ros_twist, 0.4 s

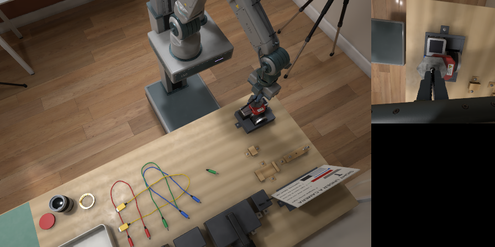R 509 89 990, 1 1 -100, 98 19 1, 4. Base. Camera 820 -374 1841, -37 17 -91, 46 89 -2

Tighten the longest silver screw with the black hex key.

twist: {linear: {x: 0.000, y: 0.000, z: 0.010}, angular: {x: 0.00, y: 0.00, z: 1.39}}
gripper: {position: 0.000}
cmd_vel: {linear: {x: 0.000, y: 0.000}, angular: {z: 0.000}}
